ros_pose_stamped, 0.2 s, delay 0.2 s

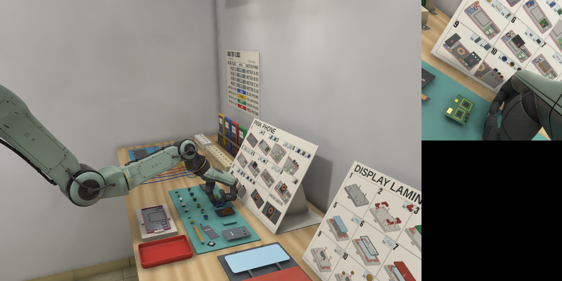R 618 407 12, 3 0 -100, 97 23 3, 0, tips 22 45 129, 25 67 131, 8 52 87, -13 48 78. Camera 619 -723 603, -3 96 -29, 100 1 -5
pose: {position: {x: 0.6179, y: 0.4074, z: 0.0124}, orientation: {x: 0.619, y: 0.785, z: 0.009, w: 0.009}}
gripper: {position: 0.0000}
thumb: {thumb_x: 0.0224, thumb_y: 0.0446, thumb_z: 0.1287}
index: {index_x: 0.0249, index_y: 0.0667, index_z: 0.1308}
middle: {middle_x: 0.0080, middle_y: 0.0524, middle_z: 0.0873}
ring: {ring_x: -0.0135, ring_y: 0.0483, ring_z: 0.0780}

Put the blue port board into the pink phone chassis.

pose: {position: {x: 0.6178, y: 0.4075, z: 0.0196}, orientation: {x: 0.619, y: 0.785, z: 0.009, w: 0.009}}
thumb: {thumb_x: 0.0231, thumb_y: 0.0486, thumb_z: 0.1268}
index: {index_x: 0.0258, index_y: 0.0632, index_z: 0.1291}
middle: {middle_x: 0.0080, middle_y: 0.0525, middle_z: 0.0810}
ring: {ring_x: -0.0135, ring_y: 0.0483, ring_z: 0.0732}
